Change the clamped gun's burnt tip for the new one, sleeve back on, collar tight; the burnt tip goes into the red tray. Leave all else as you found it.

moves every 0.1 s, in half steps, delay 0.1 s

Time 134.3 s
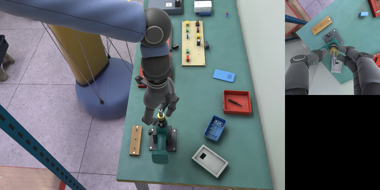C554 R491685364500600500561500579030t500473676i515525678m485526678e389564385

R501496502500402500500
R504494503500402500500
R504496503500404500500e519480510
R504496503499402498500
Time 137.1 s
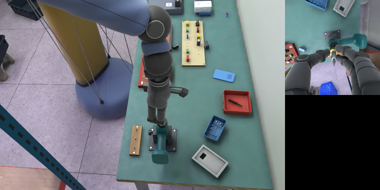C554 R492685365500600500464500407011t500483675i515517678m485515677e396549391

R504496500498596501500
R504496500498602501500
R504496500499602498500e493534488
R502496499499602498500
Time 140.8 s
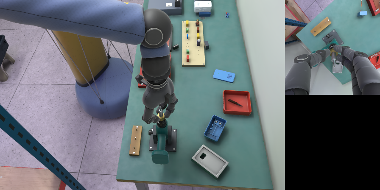C554 R490685364500600501571500570010t500483675i515512677m485518678e388569383

hold
R499496503
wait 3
Rt500520491i500489495m500477490
R501496502t500510496i500495498m500489496
R503496501t500499500i500501500m500500501
R504496500497502499500t500498500i500501500m500501500
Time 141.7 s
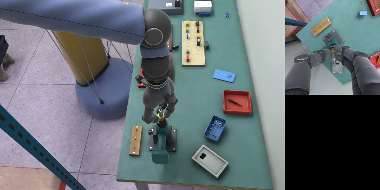C554 R490685364500600501571500570011t500482675i515513677m485519678e388569383

Rt500498500i500502500m500502500
Rt500497500i500503500m500503500
Rt500491500i500513500m500508499
Rt500489500i500518500m500512499
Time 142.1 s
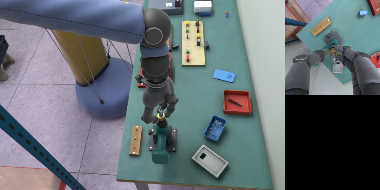C554 R490685364500600500571500570018t500479676i515515677m485522679e388569383

Rt500492501i500520501m500508500
Rt500496501i500509501m500504500
Rt500498501i500501501
R497494504i500497500m500499500
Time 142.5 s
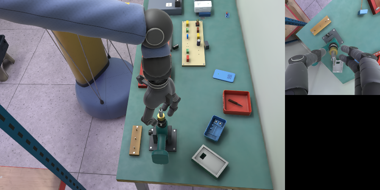C554 R491685364500600500572500570041t500469676i515534678m485531678e388569383

hold
hold
Ri500499500
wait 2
R499486503
R499474503
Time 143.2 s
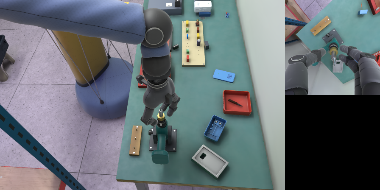C554 R491685364500600500572500570040t500468677i515531678m485530678e388569383

R499458503
R499444503e504472507
R498428505e508446514
R499410507e504440516
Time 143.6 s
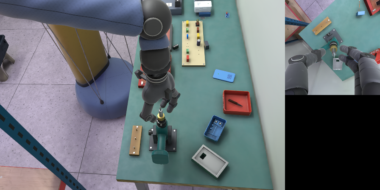C554 R491677363500600499572500570040t500468677i515531678m485530678e387565384

R493416517496506497500e482456509
R485442531486514491500
R475466543479520486500
R474472548477522483500
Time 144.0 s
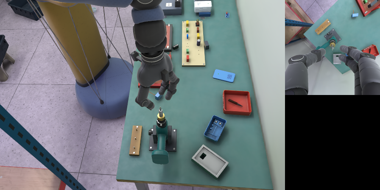C554 R489661367503600495575501566040t500468677i515531678m485530678e381554386

R475476552477522483500
R478478548478520484500
R483484541483516489500
R490486528489512492500
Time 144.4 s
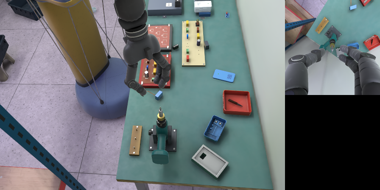C554 R484656376513596476585501553040t500468677i515531678m485530678e368554385

R493490517495506496500
R495496507499502498500
R497498504
hold
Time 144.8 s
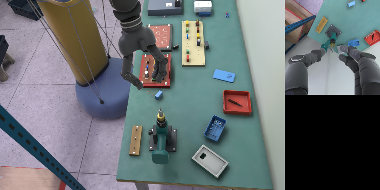C554 R483655379516594470588500548040t500468677i515531678m485530678e366553385

hold
hold
hold
hold
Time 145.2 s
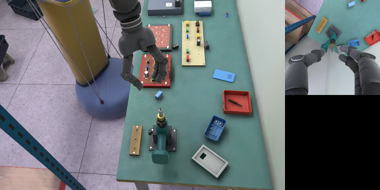C554 R483655379516594470588500548040t500468677i515531678m485530678e366553385

hold
hold
hold
hold
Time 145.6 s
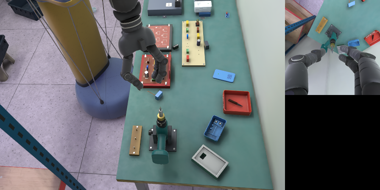C554 R483655379516594470588500548040t500468677i515531678m485530678e366553385

done
